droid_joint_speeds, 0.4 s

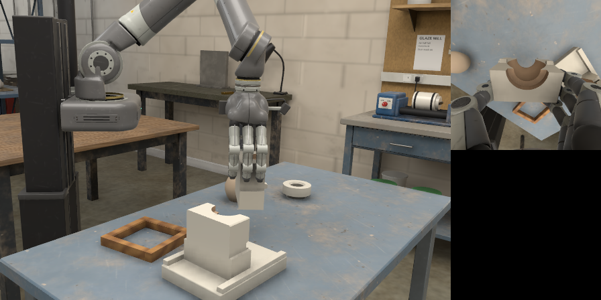R joints -8 46 -64 113 33 66 -4, 431 -324 181, -1 0 -100, -9 -100 0, 108, tips 0 -67 176, 30 65 178, 0 65 178, -30 45 178. Torso joints 894. Base. Camera 242 -1331 459, 14 96 -23, 99 -13 3

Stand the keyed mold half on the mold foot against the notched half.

[0.04, 0.31, -0.28, -0.14, 0.17, 0.36, 1.07, 0.39, 0.000, 0.000, 0.000, 0.000, 0.000, 0.000, 0.000, 0.000, 0.000, 0.000, 0.000, 0.000, 0.001, 0.000, 0.000, 0.000]
